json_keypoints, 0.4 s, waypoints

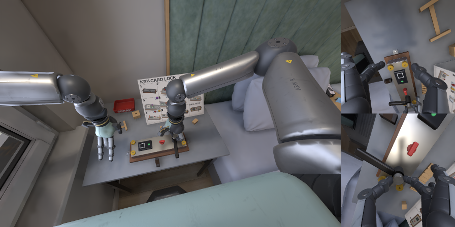R 420 -97 104, 0 -1 -100, 84 54 -1, 19, tips 0 -19 144, 23 78 145, 0 17 146, -23 80 145. L 436 191 154, 0 0 -100, 95 -32 0, 59, tips 0 39 145, 23 -100 131, 0 -38 147, -23 -99 132. Base. Camera 130 -14 657, 63 -13 -77, -20 -98 0
{"right": {"points": [420.8, -95.9, 224.4, 404.1, -107.0, 104.5, 436.6, -86.1, 104.2], "thumb": [0.0, -19.1, 144.3], "index": [23.0, 78.0, 144.8], "middle": [0.0, 17.3, 145.9], "ring": [-23.0, 79.6, 144.7]}, "left": {"points": [435.6, 191.5, 273.7, 473.2, 178.1, 153.9, 398.6, 203.7, 153.6], "thumb": [0.0, 39.0, 145.0], "index": [23.0, -100.3, 131.2], "middle": [0.0, -37.5, 146.8], "ring": [-23.0, -99.4, 132.0]}, "base": [0.0, 0.0, 0.000]}

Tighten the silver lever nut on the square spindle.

{"right": {"points": [420.9, -96.6, 224.6, 404.9, -101.3, 104.7, 435.5, -92.9, 104.5], "thumb": [0.0, -18.1, 144.3], "index": [23.0, 78.0, 144.7], "middle": [0.0, 16.2, 145.9], "ring": [-23.0, 79.3, 144.9]}, "left": {"points": [435.9, 190.6, 273.5, 473.7, 177.1, 153.6, 398.6, 202.9, 153.3], "thumb": [0.0, 39.5, 145.0], "index": [23.0, -103.0, 128.6], "ring": [-23.0, -102.9, 128.5]}, "base": [0.4, 0.2, 0.000]}
